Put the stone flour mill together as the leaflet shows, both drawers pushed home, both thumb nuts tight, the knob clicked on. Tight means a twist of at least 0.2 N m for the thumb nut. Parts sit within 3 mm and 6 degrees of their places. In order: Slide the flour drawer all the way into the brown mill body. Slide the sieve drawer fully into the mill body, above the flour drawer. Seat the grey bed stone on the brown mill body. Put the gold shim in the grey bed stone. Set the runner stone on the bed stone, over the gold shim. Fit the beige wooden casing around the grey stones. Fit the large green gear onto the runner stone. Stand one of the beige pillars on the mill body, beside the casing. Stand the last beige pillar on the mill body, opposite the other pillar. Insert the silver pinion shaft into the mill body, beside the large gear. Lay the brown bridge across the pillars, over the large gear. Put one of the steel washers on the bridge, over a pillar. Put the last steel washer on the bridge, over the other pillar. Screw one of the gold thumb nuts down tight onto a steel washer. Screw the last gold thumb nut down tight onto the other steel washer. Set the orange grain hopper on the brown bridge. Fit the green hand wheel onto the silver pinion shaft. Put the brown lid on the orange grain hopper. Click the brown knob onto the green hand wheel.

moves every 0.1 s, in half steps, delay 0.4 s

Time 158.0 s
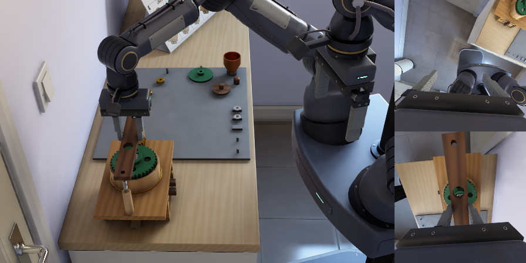C540 R453711500500600500400500504037e508642555 L553644431500600500475500597110e625614419

R502510501
R502510501
R502510501
R502508501
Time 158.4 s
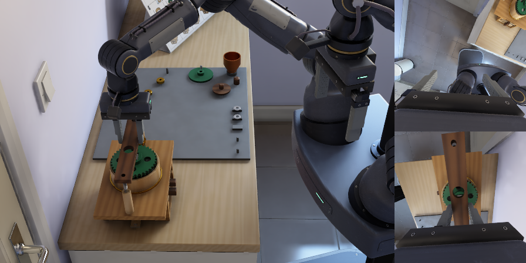C540 R452714500500600500400500504037e508643555 L553644431500600500475500597110e625614419

R502504501
hold
hold
hold
